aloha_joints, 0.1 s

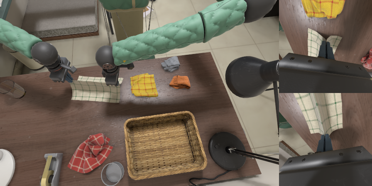R joints 95 66 -109 125 -97 77 -21, 609 -325 93, 0 0 -100, 99 -16 0, 2. L joints 96 20 -108 109 90 -73 -11, 651 -82 94, 0 0 -100, 99 -16 0, 2. Torso joints 589. Base. Camera 997 16 740, -40 2 -92, 9 100 -1
[1.677, 0.355, -1.883, 1.906, 1.568, -1.275, -0.194, 0.02, 1.663, 1.154, -1.897, 2.188, -1.692, 1.348, -0.364, 0.02, 0.589, 0.000, 0.000, 0.000]

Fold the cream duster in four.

[1.696, 0.363, -1.860, 1.904, 1.597, -1.300, -0.174, 0.01, 1.686, 1.146, -1.870, 2.163, -1.649, 1.378, -0.423, 0.00, 0.589, 0.000, 0.000, 0.000]
